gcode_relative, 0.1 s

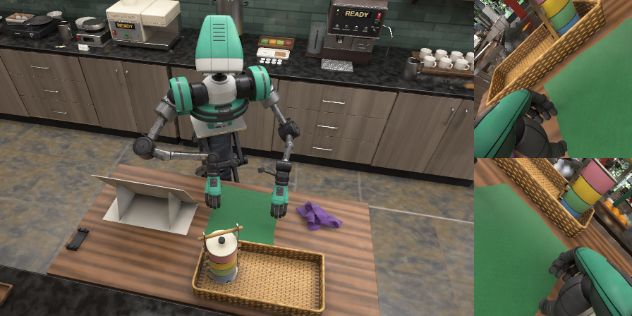R 434 -137 852, -2 1 -100, 96 -29 -2, 44, tips 15 18 125, 21 76 125, 4 76 125, -13 76 122, -28 79 109. L 571 106 856, -1 2 -100, -87 50 2, 44, tips 15 -17 125, 21 -76 126, 4 -77 125, -13 -76 121, -28 -79 109. Base. Camera 1467 -390 2103, -70 24 -67, 31 95 1

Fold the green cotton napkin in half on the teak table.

T1 G91 G1 X0.5 Y0.2 Z-5.2 A0.0 B0.0 C0.0 S44.0
T2 G91 G1 X-0.3 Y-0.7 Z-5.2 A0.0 B0.0 C0.0 S44.5
